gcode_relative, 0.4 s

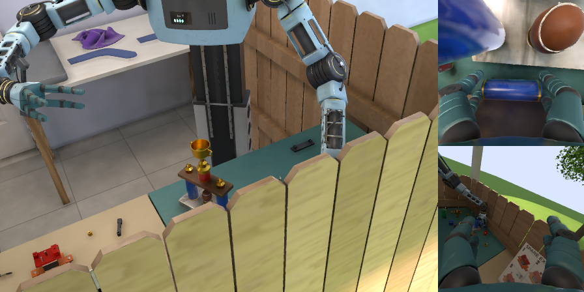R 542 -226 497, 16 98 -7, 93 -12 35, 112, tips 19 -66 131, 19 66 131, -19 66 131, -19 -66 131. L 432 409 36, 3 -7 -100, -67 74 -7, 87, tips 19 51 131, 19 -52 131, -19 -56 130, -19 56 130. Base. Camera 1304 374 1035, -75 -22 -62, -22 97 -8

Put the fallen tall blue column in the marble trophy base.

T2 G91 G1 X0.0 Y-0.3 Z30.2 A0.0 B0.0 C0.0 S87.1
T2 M100 (middle) 0.0 3.2 0.8
T2 M100 (ring) 0.0 -3.5 1.1
